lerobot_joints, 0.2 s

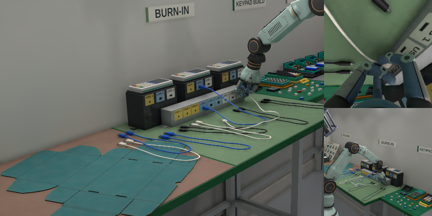R joints 3 21 94 3 36 -5, 573 -30 827, 29 0 -96, 96 0 29, 14, tips 0 28 98, 8 2 129, -9 2 128. Torso joints 110. Base. Camera -528 1545 1338, 69 -67 -27, -70 -71 -6
{"j1.pos": 3.4, "j2.pos": 20.8, "j3.pos": 94.2, "j4.pos": 2.7, "j5.pos": 35.9, "j6.pos": -5.1, "grip.pos": 10, "thumb_x.pos": 0.0, "thumb_y.pos": 27.7, "thumb_z.pos": 98.3, "index_x.pos": 8.1, "index_y.pos": 2.4, "index_z.pos": 128.8, "middle_x.pos": -8.6, "middle_y.pos": 1.6, "middle_z.pos": 128.4, "t1.pos": 109.7, "forward.pos": 0.0, "left.pos": 0.0, "turn_left.pos": 0.0}

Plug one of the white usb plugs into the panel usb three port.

{"j1.pos": 3.5, "j2.pos": 20.6, "j3.pos": 94.6, "j4.pos": 2.7, "j5.pos": 36.0, "j6.pos": -5.2, "grip.pos": 0, "thumb_x.pos": 0.0, "thumb_y.pos": 27.6, "thumb_z.pos": 99.2, "index_x.pos": 1.7, "index_y.pos": 2.5, "index_z.pos": 124.8, "middle_x.pos": -3.0, "middle_y.pos": 0.5, "middle_z.pos": 124.7, "t1.pos": 109.7, "forward.pos": -0.1, "left.pos": 0.0, "turn_left.pos": 0.0}
